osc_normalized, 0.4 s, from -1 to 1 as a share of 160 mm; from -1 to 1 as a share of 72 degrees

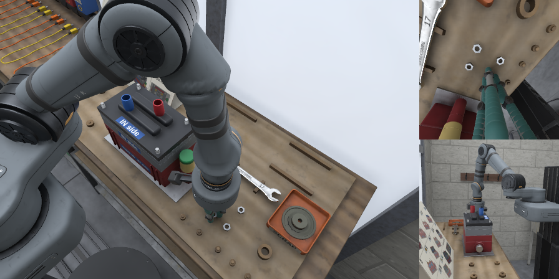R 369 -215 876, 0 -1 -100, -32 -95 0, 16. Base. Camera 155 -365 1560, 46 37 -81, 65 -76 2

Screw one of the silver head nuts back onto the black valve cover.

[-0.003, 0.012, 0.254, -0.001, -0.001, 0.021, 1.00, 0.000, 0.000, 0.000]
